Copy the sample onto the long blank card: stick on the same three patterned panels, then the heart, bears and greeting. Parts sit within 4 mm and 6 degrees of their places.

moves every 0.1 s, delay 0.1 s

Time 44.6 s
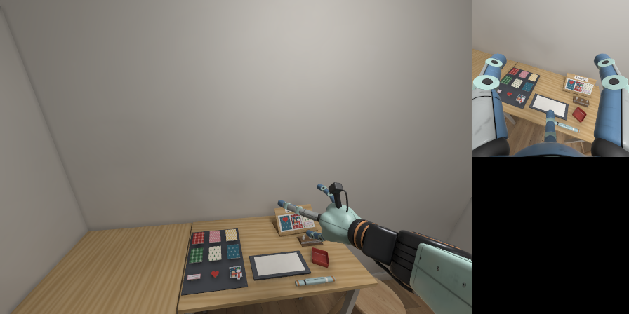C520 R555577348467530590591535522142t500418647i571541647m429541647e530521227

hold
B504503500
B513510500
B523517500
B528522500
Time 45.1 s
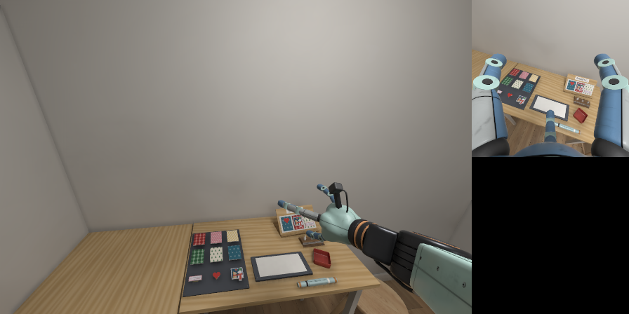C520 R554577348467529590591535522142t500418647i571541647m429541647e530521227

B527521500
B518514500
hold
hold
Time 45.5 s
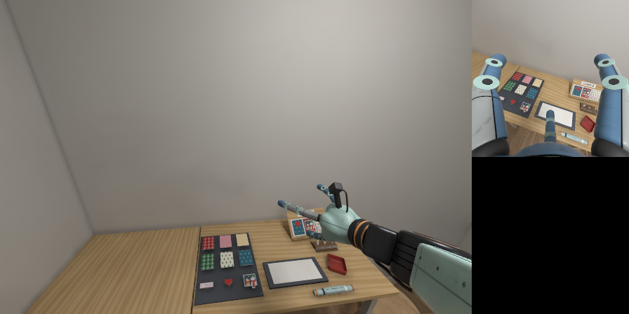C520 R555577348467530590591535522142t500418647i571541647m429541647e532520226

hold
hold
hold
hold
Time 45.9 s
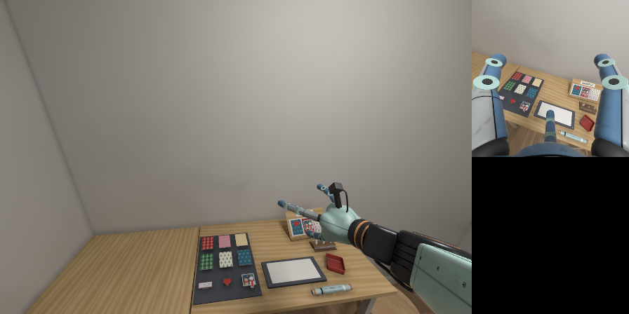C520 R555577348467530590591535522142t500418647i571541647m429541647e530521227

hold
hold
hold
R497502500499500499500t500503500i497498500m503498500
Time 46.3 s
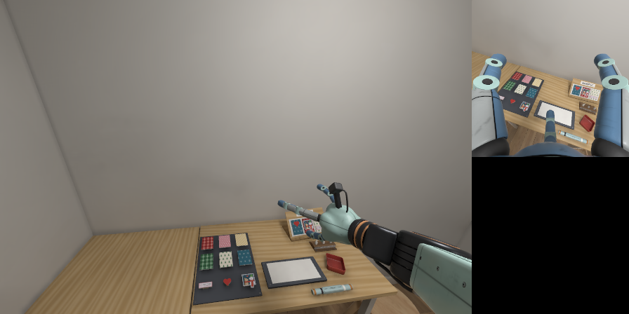C520 R555577348467530590591535522142t500418647i571541647m429541647e530521227

R494505500498500498500t500512500i490494500m510494500
R488509500496499497500i490494500m510494500
R483513500494498495500t500510499i491495499m509495499
R477520503490497493500t500506500i491495500m509495500
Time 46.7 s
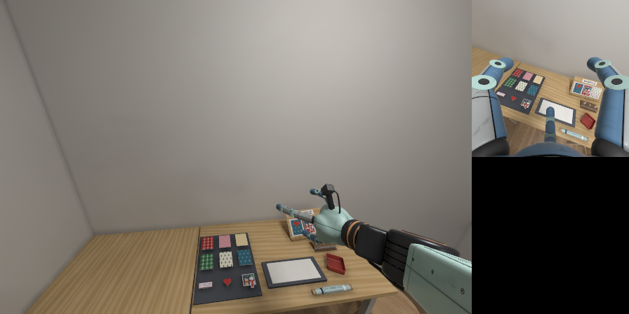C520 R551580348467535588592532521124t500430647i561535647m439535647e531521225

R473526506487495491500t500505500i490495500m510495500
R473528513486494489500t500505500i490494500m510494500
R475529519486493488500t500507500i490494500m510494500
R477529525487493488500t500508500i490494500m510494500
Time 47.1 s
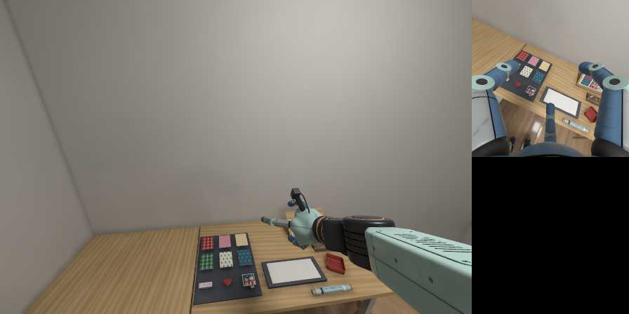C520 R539592352468555577595523523101t500437647i549528647m451528647e541519226

R479528530489493488500t500508500i490494500m510494500
R480528532490493489500t500508500i496498500m504498500
R480531534491493490500t500509500i496498500m504498500
R481534535492493490500t500509500
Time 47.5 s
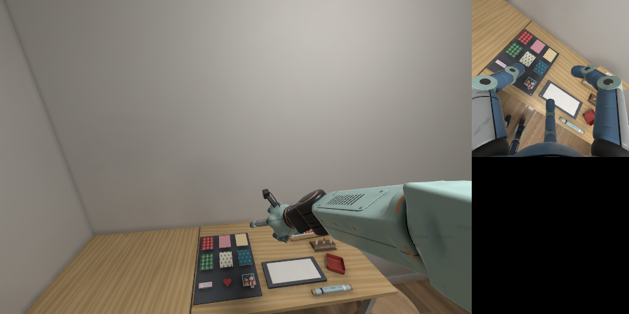C520 R530605365472573562595510531080t500447647i540523647m460523647e548516246

R481537535493494490500t500501500i495497500m505497500
R482540534493494490500t500507499i487492497m513492497
R483542532493494490500t500504499i496498499m504498499
R485544529494495491500t500503500i504502500m496502500
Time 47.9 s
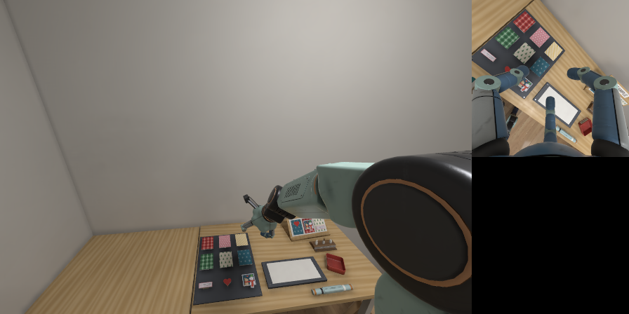C520 R522623379478583551592500540062t500455646i531518646m469518646e546520273

R486547527495495491500
R488549524495495491500
R490550522494496491500
R493550519495497492500
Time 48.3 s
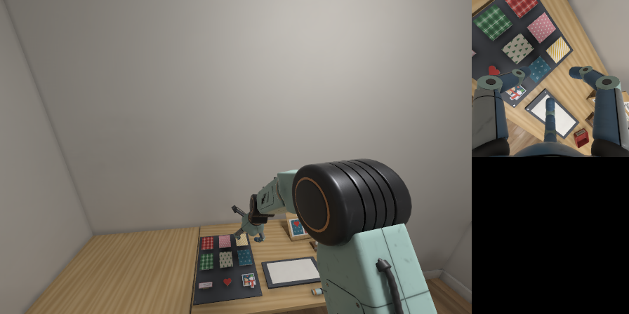C520 R516644390487590542588491547070t500456647i537521646m463521646e539531295

R494550515495496492500
R496543511496497493500
R497534507497498495500
R498522503498498497500
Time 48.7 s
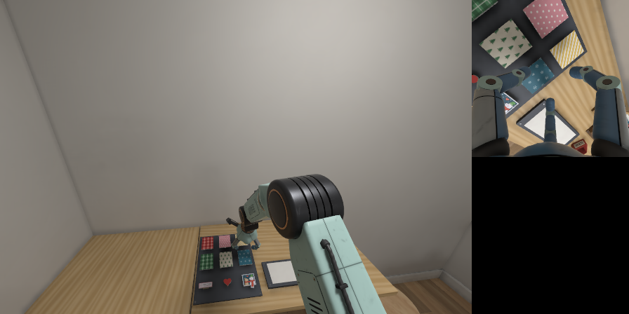C520 R514664396495594534584485552071t500456647i537521646m463521646e533545311

R500513501499499498500
R501506501
hold
R500500500
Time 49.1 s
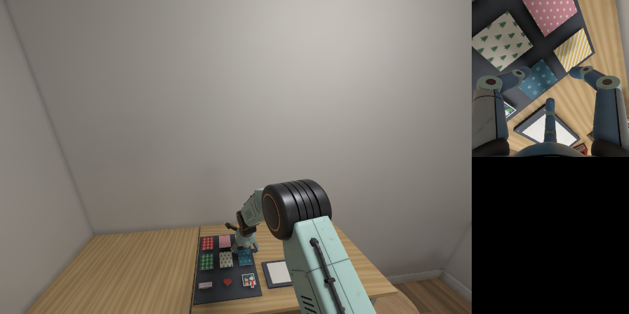C520 R514669397497595533583484554071t500456647i537521646m463521646e532550315

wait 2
R500502499
R501507499500499500500
R501513499
R501518498499499499500
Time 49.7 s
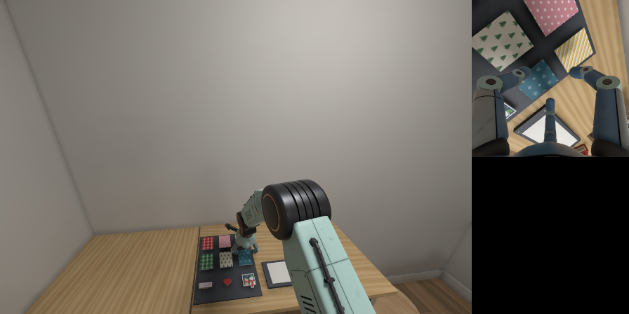C520 R514670397497594533582484554071t500456647i537521646m463521646e532550316

R501516499
R500509500500499500500
R500504500
hold
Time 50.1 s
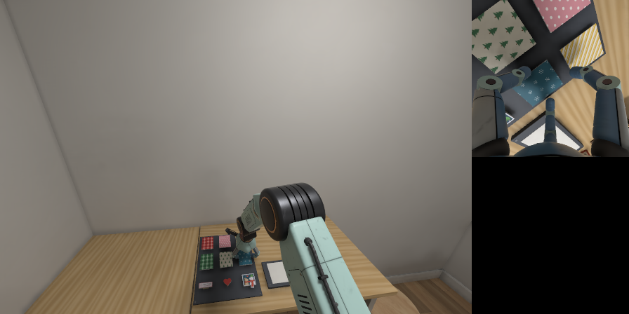C520 R514676396497595532582484555071t500456647i537521646m463521646e531553318

hold
hold
Rt500512500i490494500m510494500
hold
Rt500511500i490495500m510495500
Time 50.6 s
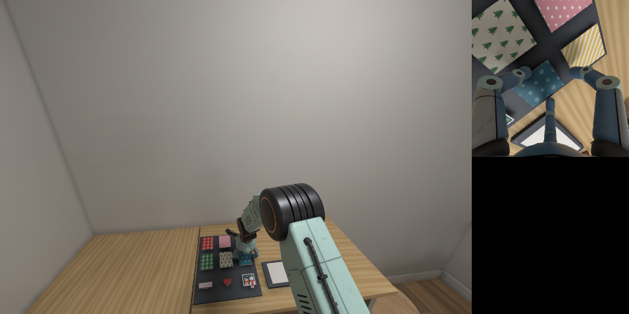C520 R514677396497595532582484556066t500459647i536520646m464520646e531554318

Rt500503499i497499499m504498499
Rt500503498i499499499m505497498
hold
hold
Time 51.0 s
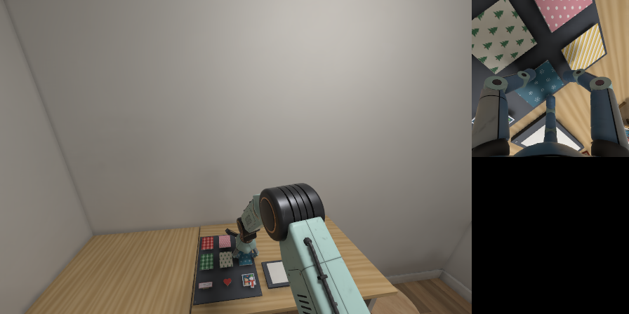C520 R514677396497595532582484555053t500464647i527516645m469519647e531554318

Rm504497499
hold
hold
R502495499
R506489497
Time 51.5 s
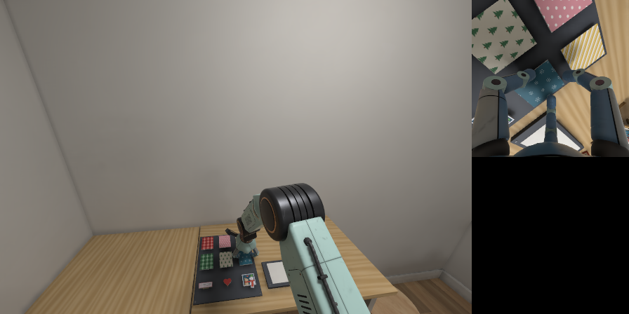C520 R514677396497595532582484556052t500464646i527515645m470520646e531554318

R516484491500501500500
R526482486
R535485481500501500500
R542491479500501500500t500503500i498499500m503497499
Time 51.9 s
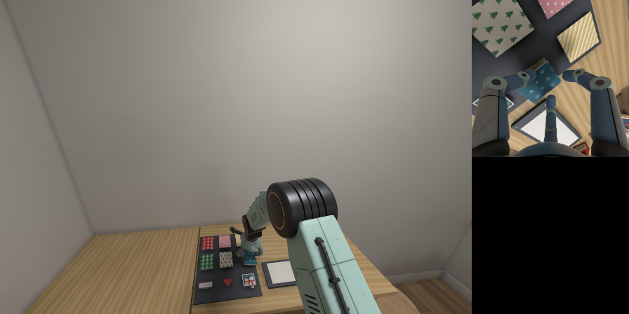C520 R521670393497595532582484555049t500466646i527515645m472517646e535547314

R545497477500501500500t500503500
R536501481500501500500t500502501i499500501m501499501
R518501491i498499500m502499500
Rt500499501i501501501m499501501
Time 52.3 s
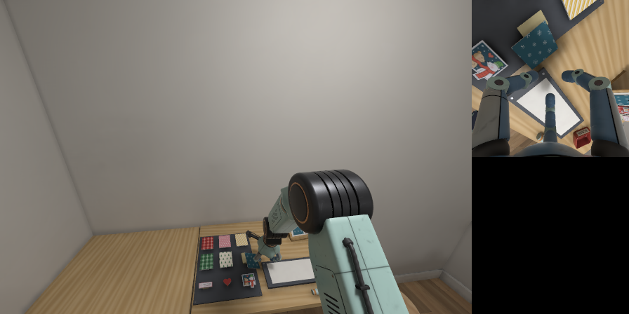C520 R538668384497594533583484554044t500470646i526515646m474515645e543541309

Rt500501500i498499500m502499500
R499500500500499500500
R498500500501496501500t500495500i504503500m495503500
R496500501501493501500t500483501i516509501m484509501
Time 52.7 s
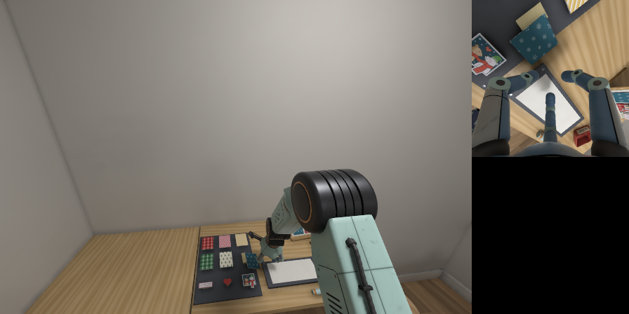C520 R539668383497594533583484554042t500470646i525514646m475514646e544540308

R494500502501490502500t500478501i520512501m480512501
R493499503502487502500t500484500i516509500m484509500
R492499503502484502500
R490499503502480503500
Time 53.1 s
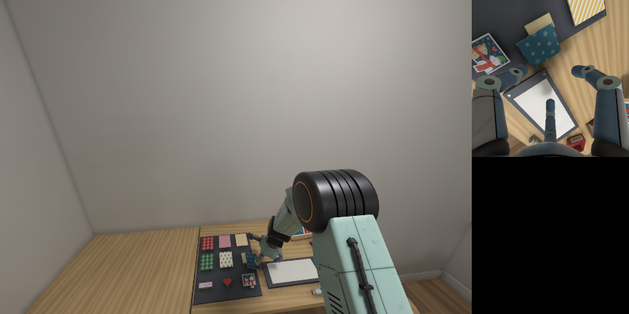C520 R536668384490594534574484565083t500449647i542524647m457525647e544541309

R488500504503477504500
R487500505504475504500
R487500505503474504500
R487501505503472504500
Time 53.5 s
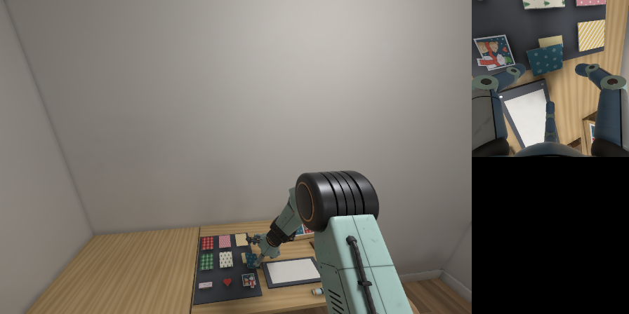C520 R531668386474591532550484585090t500447647i546526647m454527646e546542311

R488502505504471505500
R489503505504471505500
R489505505504470505500
R491506504503471505500
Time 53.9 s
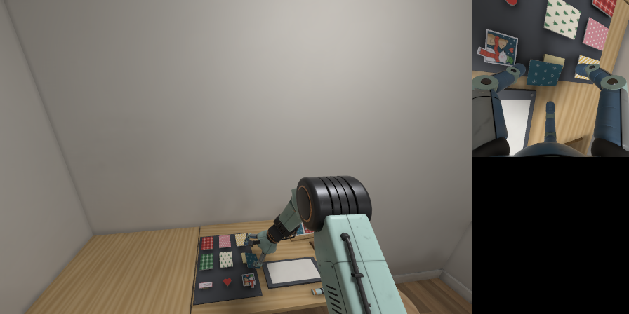C520 R525669388457587522511481598090t500447647i546526647m454527646e549548317

R493507503503472505500
R495508503504473504500
R497508503503476504500
R498508502502480503500
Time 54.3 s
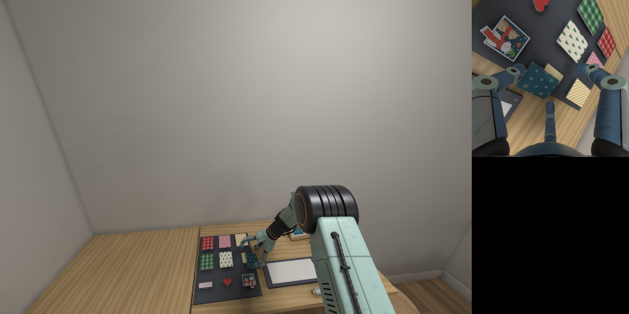C520 R521672389445583504470476592090t500447647i546526647m454527646e551558324

R499507501502485502500
R499505500502490502500
R500502500501495501500
hold
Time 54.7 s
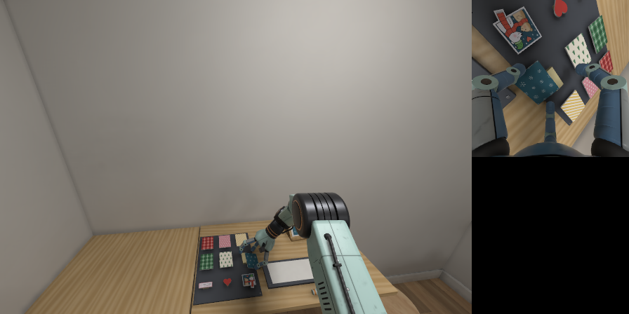C520 R520674389442581493450471582090t500447647i546526647m454527646e552565328

hold
R498506501
R496509502
R497507501
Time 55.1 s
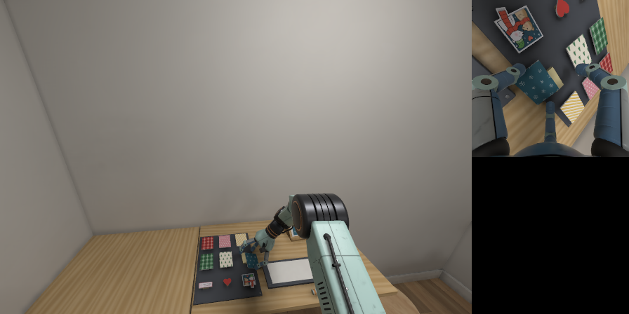C520 R520675389442581492449471581090t500447647i546526647m454527646e552566329

hold
R500500500
hold
Rt500506500i495497500m505497500
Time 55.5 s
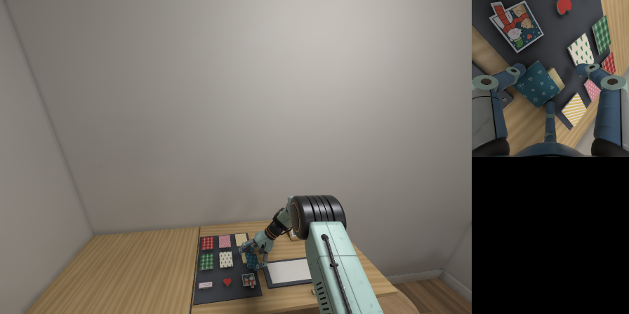C520 R519677389442581492449471581090t500447647i546526647m454527646e552567330

Rt500512500i490494500m511494500
Rt500512500i490494500m511494500
Rt500502500i497498500m504498500
Rt500502499i496498499m505496499
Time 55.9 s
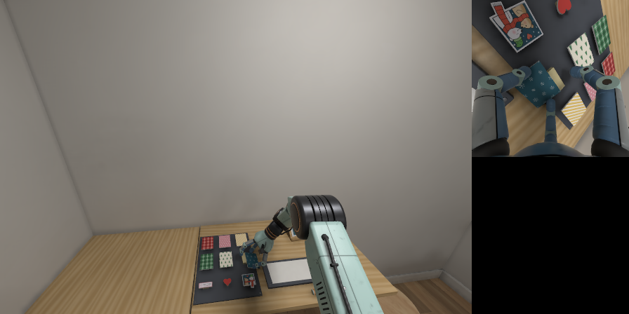C520 R519677390442581493449471581072t500456647i537521647m461524647e552567330

Rm504496499
hold
hold
R500496500
R502491499500500498500
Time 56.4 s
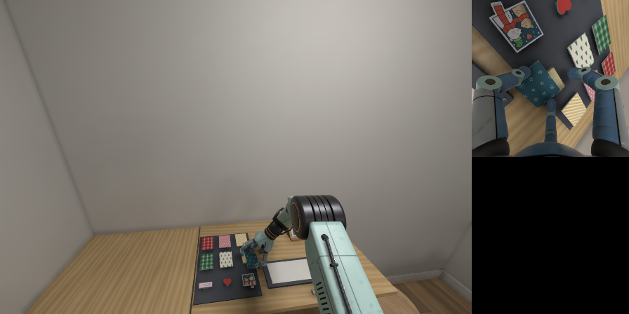C520 R519677389442581492449471581070t500456646i534520646m462524646e552567330

R508484495500501495500
R514480490500501493500
R523481485501501492500
R531487481501501491500
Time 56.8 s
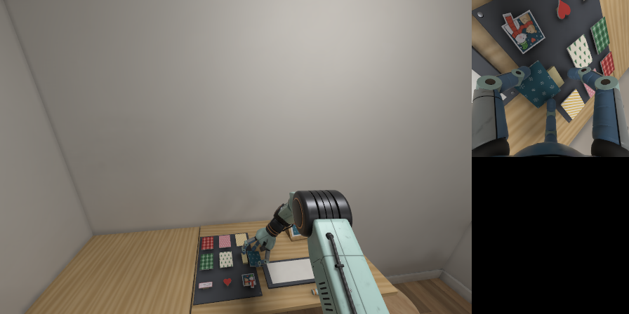C520 R523671387447585493449474582070t500456646i534520646m462524646e552560326

R534496479500501490500
R534503480500501490500
R529509483501501491500
R523512486501500492500
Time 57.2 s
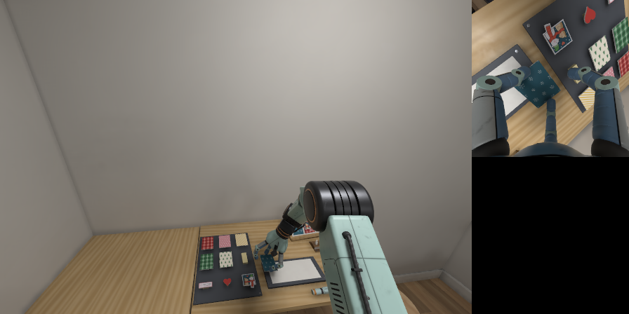C520 R537668379459591495447480582070t500456646i534520646m462524646e555551319

R515512490500500494500
R507509496
R503506499500500498500
hold
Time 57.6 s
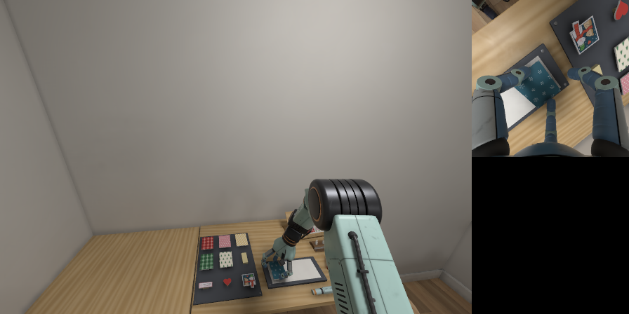C520 R544673374466594496446484582070t500456646i534520646m462524646e556550318

hold
hold
R500505501499500500500
R501510503
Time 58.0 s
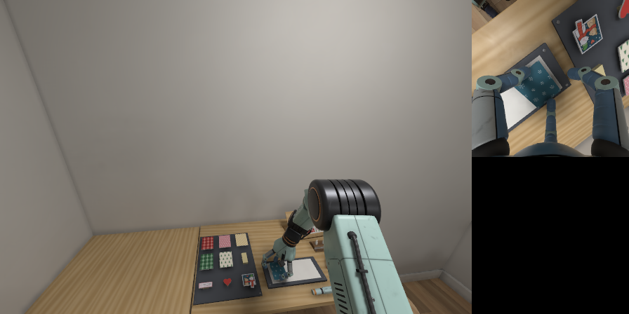C520 R545674374467594497446484582070t500456646i534520646m462524646e556550318

R501509503
R500505501
hold
hold
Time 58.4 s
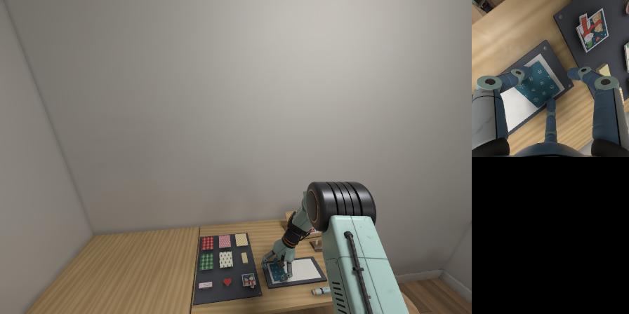C520 R545677375467594496446485582070t500456646i534520646m462524646e556553320

hold
Rt500502500i501501501
Rt500499500i504502501m499498500
Rt500496500i508504501m496500500
Rt500494500i508504500m495501500
Rm495502500
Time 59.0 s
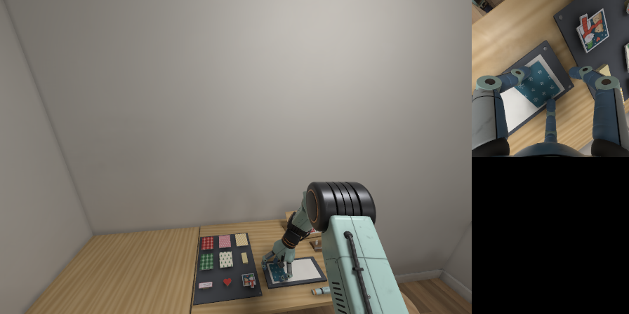C520 R545677375467594496445485582074t500455646i538522647m461524646e556553320

Rm495502500
Ri501501500
Rm496501501
R500498501
R500494503m496500501
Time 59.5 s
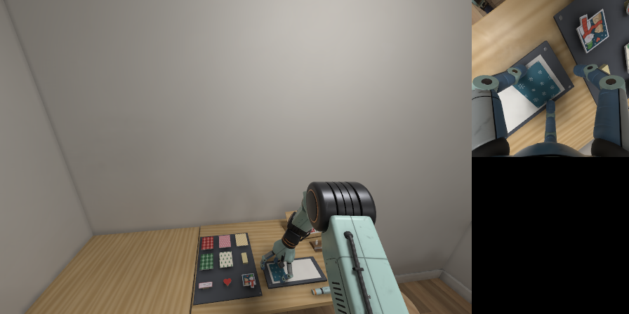C520 R545677375467594496446485582084t500450647i543525647m457525646e556553320

R499492508502500500500m499500500
R497492517505500500500m501500500
R496495521506499499500m502500499
R496500520505499499500
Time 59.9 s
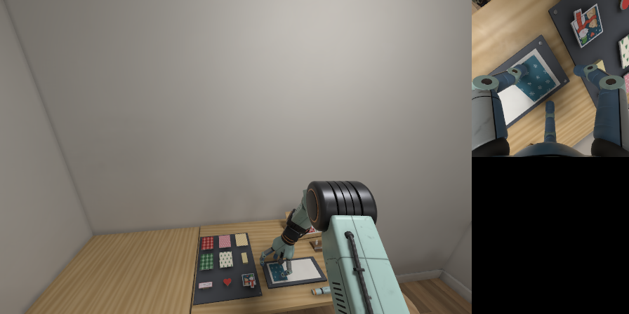C520 R544674379467595499446482582085t500450647i543525647m455526647e556552320

R497505514503500500500
R498507506
R499505501501500500500
R500502500
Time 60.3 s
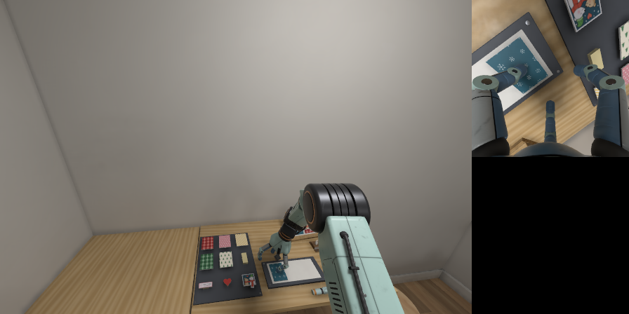C520 R543676385468595503445479581084t500450647i543525647m456525646e555554322

R500502500
hold
hold
R498498501501502500500t500505500i496497500m505497500
R495493502501505501500
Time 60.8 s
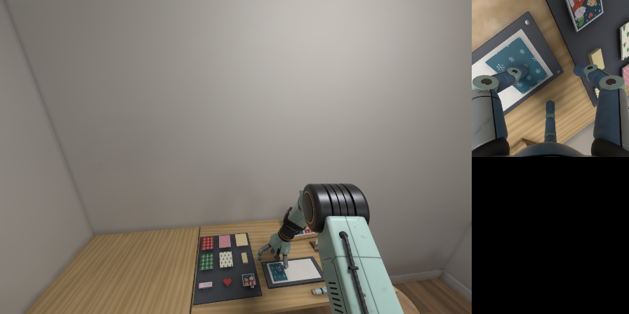C520 R543676385468595503445479581084t500450646i543525647m456525646e555555322

R487487505500510501500t500505500i496498500
R479484508500515501500i496498500m504498500
R473486510500517501500t500510499i487493498m512493498
R470488512499518501500t500504500i495497500m505497500
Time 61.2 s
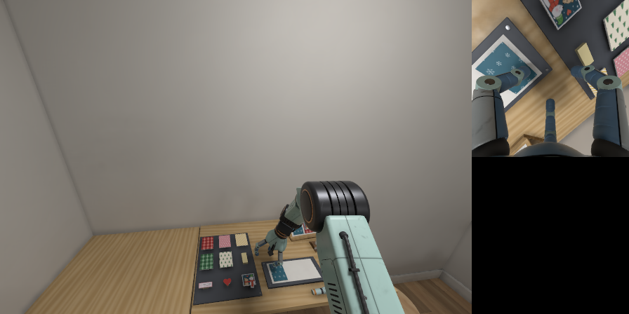C520 R538671388469595508457478588073t500455646i539522647m461522646e552551319

R468491513499518501500t500499500i502501500m498501500
R468494513500518501500m494503501
R468495513500518502500m496502501
R467496513500518502500
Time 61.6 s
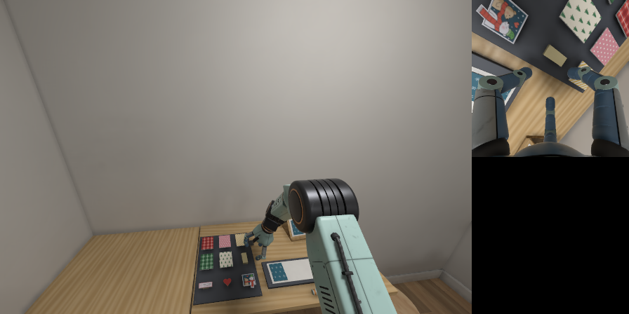C520 R524667393471594515483479596067t500458646i536520646m464521646e545550318

R467497513500518501500
R467498513500518501500
R468499513500517501500
R468500513500517501500
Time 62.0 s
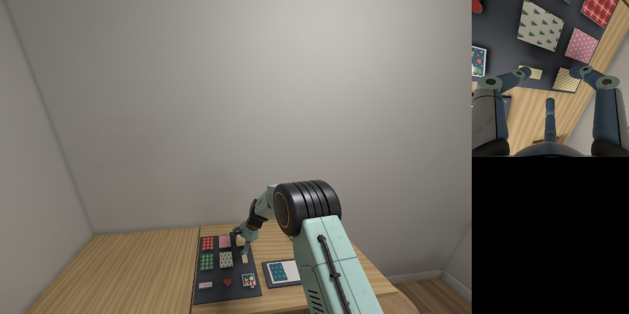C520 R510666399475594522510479597070t500457646i537521646m462522647e537552318

R467500513500518501500
R468501513500518501500
R467502513500518502500
R467503513500519502500
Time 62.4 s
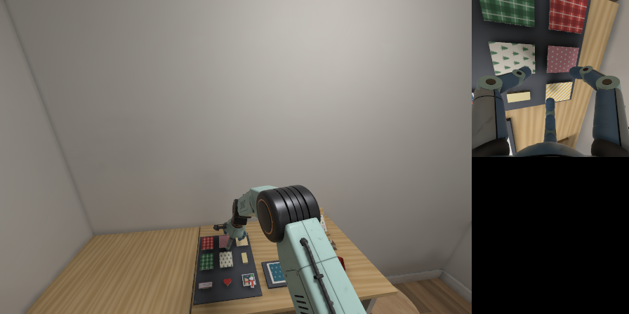C520 R496666405481594528535480592070t500457646i537521646m463522647e529556319

R468504513500518501500
R468505513500518501500
R468507513500518501500
R469508513500518501500
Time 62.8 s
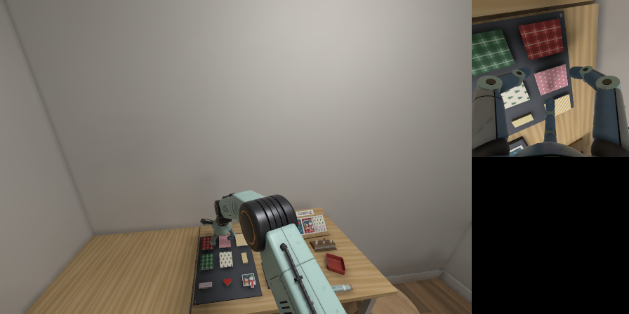C520 R482668411488594531559482579070t500457646i537521646m463522647e519565322

R470510512500518501500
R474512511501516501500
R482512508501512501500
R490509504500507501500
